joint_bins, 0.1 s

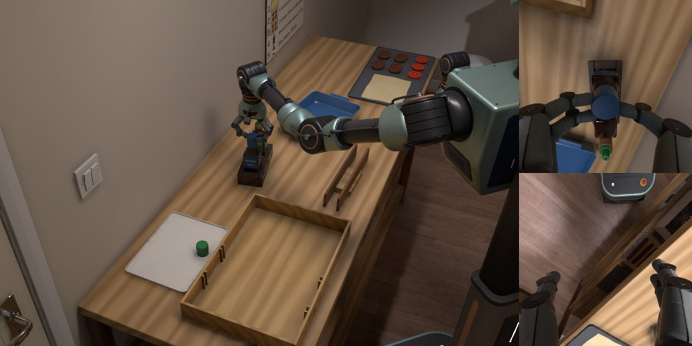R joints 26 -7 90 -7 -115 -90, 536 -196 120, 0 0 -100, 0 100 0, 126, tips 0 -75 146, 12 74 147, -12 74 147. L joints 50 24 50 16 -102 -140, 620 459 158, 1 0 -100, 57 82 0, 26, tips 0 23 129, 12 -22 131, -12 -18 130. Torso joints 832. Base. Camera -805 934 1229, 73 -26 -63, -33 -94 0

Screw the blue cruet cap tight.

128 128 128 128 128 128 255 128 128 128 128 128 128 128 128 128 128 128 128 128 128 128 22 128 128 128 128 129 127 128 128 129 128 128 128 128
